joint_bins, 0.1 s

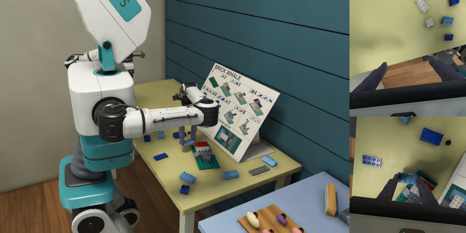R joints 88 2 -96 84 -92 84 -25, 420 60 844, 0 0 -100, 96 29 0, 56. L joints 114 112 -88 134 -79 113 -155, 220 440 973, 0 0 -100, 0 -100 0, 128. Torso joints 324. Base. Camera -36 -1030 1569, 30 84 -45, 94 -33 1

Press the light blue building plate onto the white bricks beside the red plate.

130 131 130 121 130 130 136 92 128 128 128 128 128 128 128 255 128 128 128 128
